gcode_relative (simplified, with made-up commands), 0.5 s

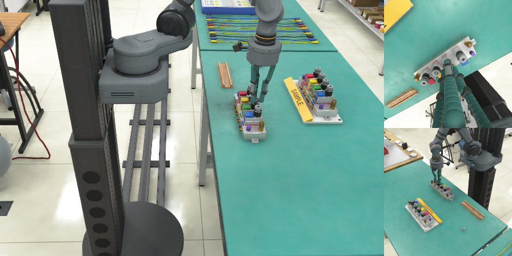R 452 12 102, -1 0 -100, 14 -99 0, 21. Base. Camera 165 -1079 759, 5 81 -58, 100 -5 3

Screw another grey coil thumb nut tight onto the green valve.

G91 G1 X-0.2 Y-0.2 Z-0.2 A0.1 B-0.2 C-56.0 S16.6
